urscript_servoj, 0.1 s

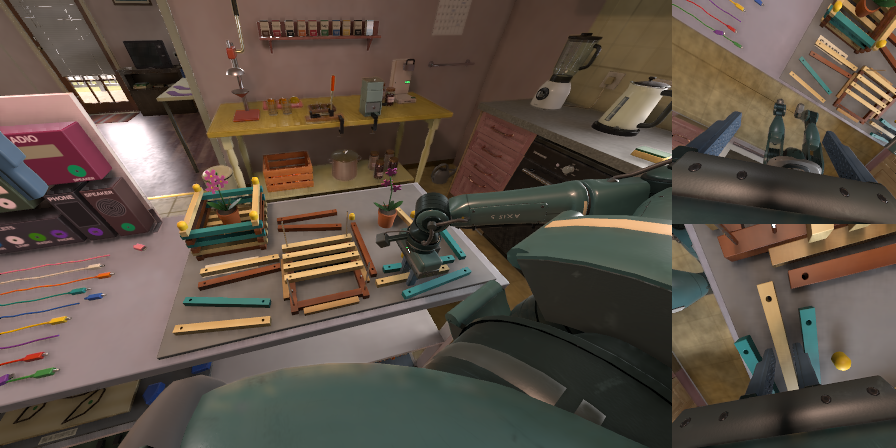R joints 94 91 -121 129 -107 70 -31, 284 -370 28, 0 0 -100, 95 -31 0, 25. L joints 144 37 -112 99 -47 97 -124, 385 160 405, 0 0 -100, 0 -100 0, 110. Torso joints 429. Base. Head -31 43. Camera 100 -43 513, 62 -38 -68, -52 -85 0
servoj([1.6448, 1.5958, -2.1056, 2.2544, -1.8743, 1.2182, -0.5388]) # right
rq_move(197) # right
servoj([2.5156, 0.6380, -1.9527, 1.7207, -0.8195, 1.6998, -2.1568]) # left
rq_move(0) # left
set_torso([0.429])
set_base([0.000, 0.000, 0.0000])
set_head([-0.5481, 0.7502])

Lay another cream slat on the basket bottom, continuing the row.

rq_move(255) # right
set_base([0.000, 0.000, 0.0003])
set_head([-0.5500, 0.7502])
